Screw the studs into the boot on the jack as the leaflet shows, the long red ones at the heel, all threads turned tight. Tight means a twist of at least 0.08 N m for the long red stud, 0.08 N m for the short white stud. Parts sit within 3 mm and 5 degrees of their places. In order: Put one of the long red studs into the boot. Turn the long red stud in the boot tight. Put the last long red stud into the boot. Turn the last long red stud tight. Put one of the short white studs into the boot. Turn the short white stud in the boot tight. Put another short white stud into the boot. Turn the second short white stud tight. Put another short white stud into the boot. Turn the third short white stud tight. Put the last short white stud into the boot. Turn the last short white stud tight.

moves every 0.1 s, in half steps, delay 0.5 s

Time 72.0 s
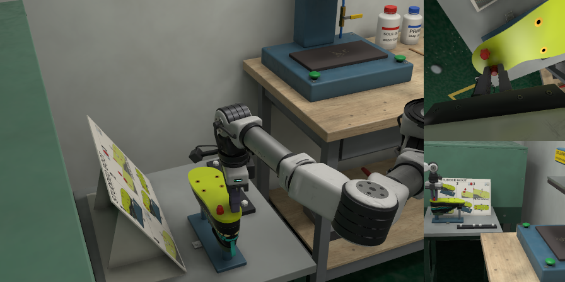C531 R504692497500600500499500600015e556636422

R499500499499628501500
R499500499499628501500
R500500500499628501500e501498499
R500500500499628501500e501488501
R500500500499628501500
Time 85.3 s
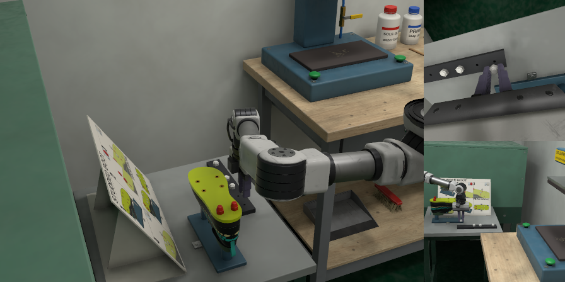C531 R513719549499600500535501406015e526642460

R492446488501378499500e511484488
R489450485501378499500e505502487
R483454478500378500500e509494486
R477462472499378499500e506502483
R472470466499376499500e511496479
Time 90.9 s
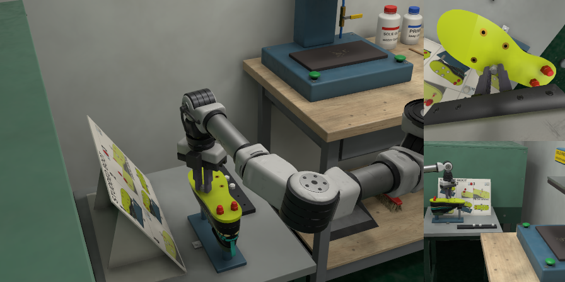C531 R486692515500600500585500448015e536645440

R501502499500578500511
R501502499500550500500
R501502499500532500500
R501502499500516500500
hold
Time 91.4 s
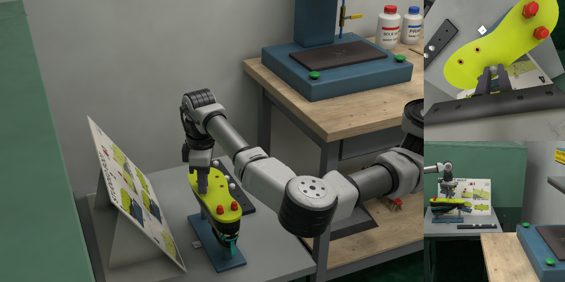C531 R486692515500600500491500400015e536647441

hold
hold
hold
hold
R500498500500450500500
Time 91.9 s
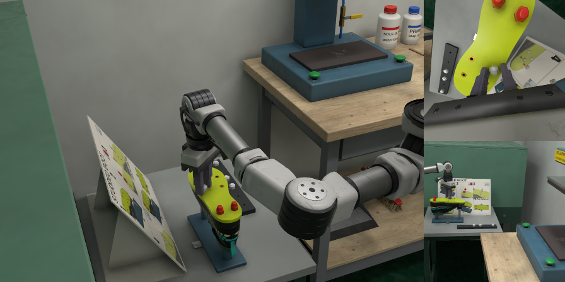C531 R486692515500600500450501414026e535648441

R500498500500400500500e500498500
R500500500500374500500
R500502500500374500500
R500500500500372500500
R500498500501372499500
R500498500501372499500
R500500500501372499500
R500500500500372500500
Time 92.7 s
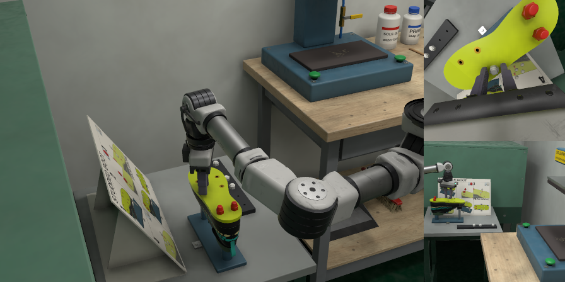C531 R486692515500600500491500400026e536648440

R500500500500372500500
R500500500500372500500e501488501
R500500500501372499500
R500500500501372499500
R500498500500372500500
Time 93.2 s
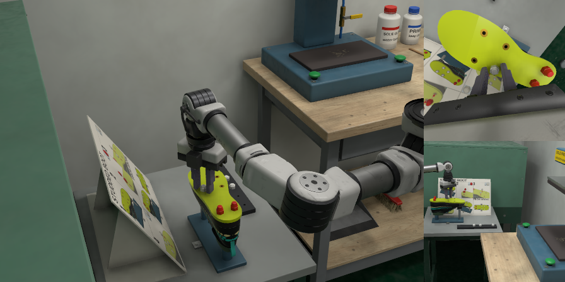C531 R486692515500600500586500448026e536644440

R500500500500372500500
R500500500500372500500e503486500
R500500500501372499500
R501500501501372499500
R500498500500372500500
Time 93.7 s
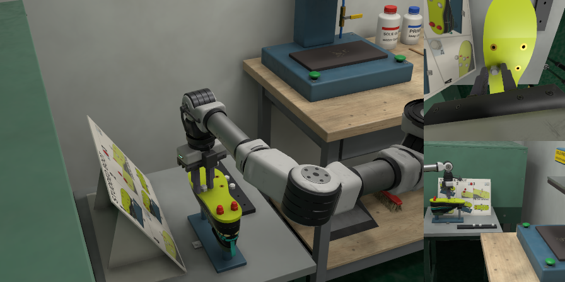C531 R486692515500600500577500564026e537640440

R500498500500372500500
R500500500500372500500
R500500500500376500500
R501500501500396500500e504484502
R501500501501422499474
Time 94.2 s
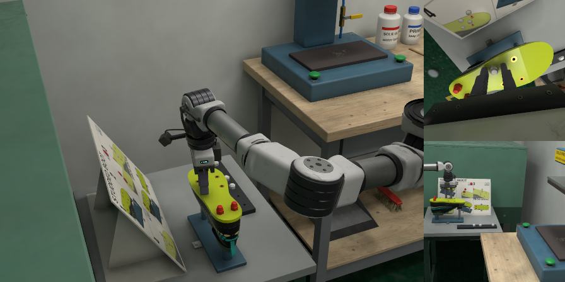C531 R486692515501600500476500597026e538636441

R500500500501450499500
R499500499500470500500
R500500500500486500500
hold
hold
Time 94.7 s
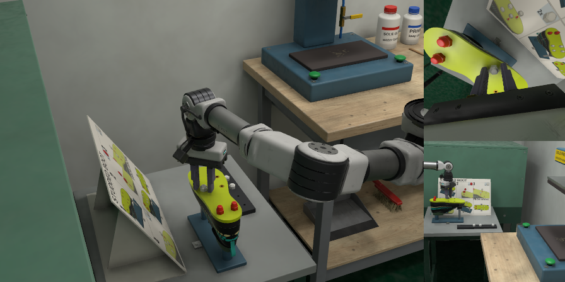C531 R486692515500600500404500526026e539629442

hold
hold
R500500500500550500500
R500500500499600501500
R500500500499626501500
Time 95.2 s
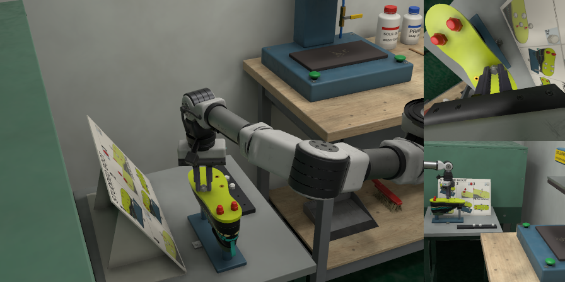C531 R486692515500600500400500501015e539628442

R500500500500626500500
R500500500500628500500
R500500500499628501500
R500500500499628501500
R500500500501628501500
R500500500500628500500
